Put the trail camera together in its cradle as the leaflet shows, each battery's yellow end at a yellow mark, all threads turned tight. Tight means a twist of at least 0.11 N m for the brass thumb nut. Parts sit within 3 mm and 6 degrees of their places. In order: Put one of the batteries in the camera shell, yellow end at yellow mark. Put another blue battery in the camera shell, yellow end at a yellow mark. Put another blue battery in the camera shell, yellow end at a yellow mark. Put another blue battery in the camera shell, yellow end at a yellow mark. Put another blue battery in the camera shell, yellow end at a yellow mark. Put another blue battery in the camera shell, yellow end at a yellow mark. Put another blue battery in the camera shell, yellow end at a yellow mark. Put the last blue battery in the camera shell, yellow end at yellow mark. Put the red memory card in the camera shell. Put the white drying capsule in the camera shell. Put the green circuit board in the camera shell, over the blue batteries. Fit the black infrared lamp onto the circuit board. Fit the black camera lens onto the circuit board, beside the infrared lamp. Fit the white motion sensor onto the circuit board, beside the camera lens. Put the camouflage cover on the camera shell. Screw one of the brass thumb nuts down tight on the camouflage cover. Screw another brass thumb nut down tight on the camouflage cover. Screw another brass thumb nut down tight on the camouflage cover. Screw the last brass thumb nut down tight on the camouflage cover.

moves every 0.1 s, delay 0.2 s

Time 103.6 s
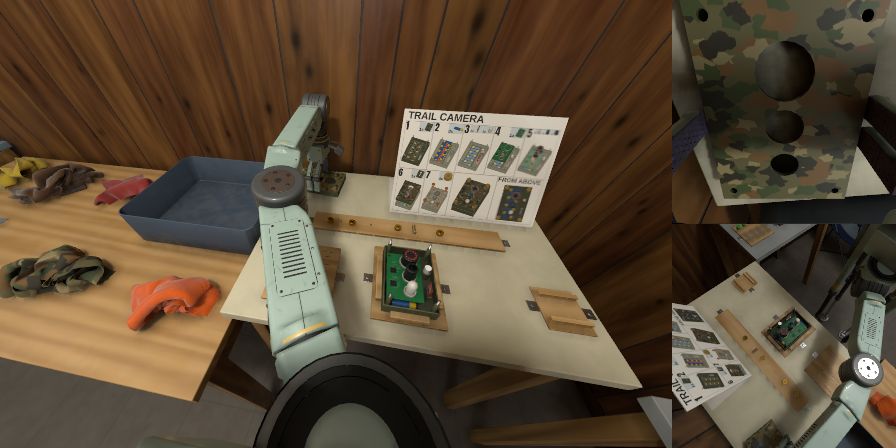C546 R485618422500600500474500403120e476567333

R500502500500500500485
hold
R500500500
hold
hold
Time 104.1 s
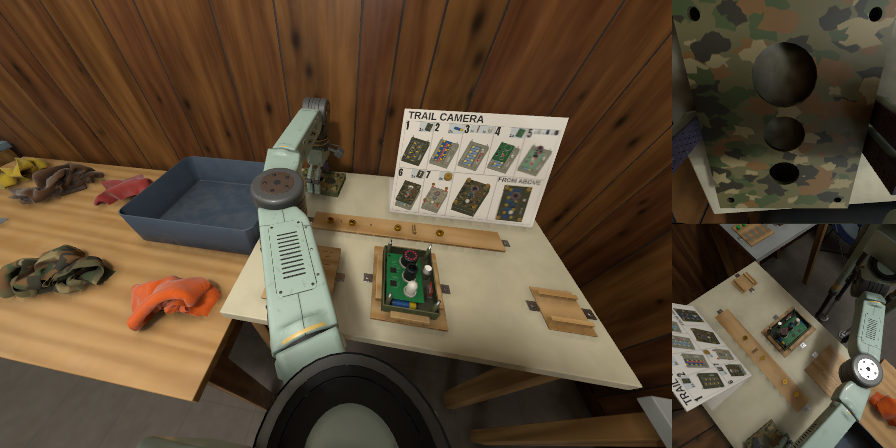C546 R485620422500600500474500403120e475568333

hold
hold
hold
R500499500
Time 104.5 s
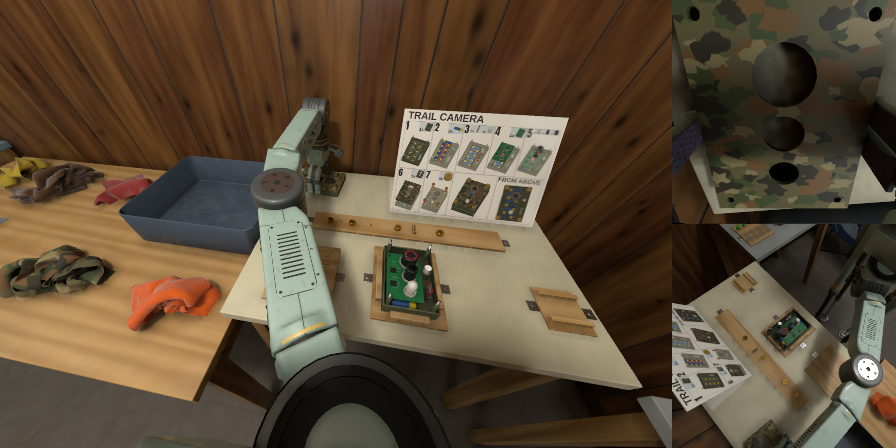C546 R485620422500600500474500403116e475568333

R500490500
R501477499500498500500
R506461491500491500500
R511453481500483500500
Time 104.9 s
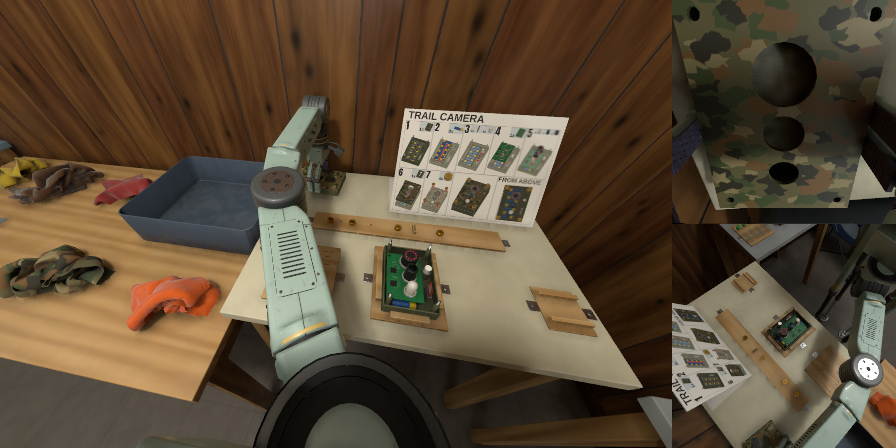C546 R485617422500600500474500403115e475567333

R517458468500479500500
R522472457500479499500
R527483449499478499500
R530490444498477499500
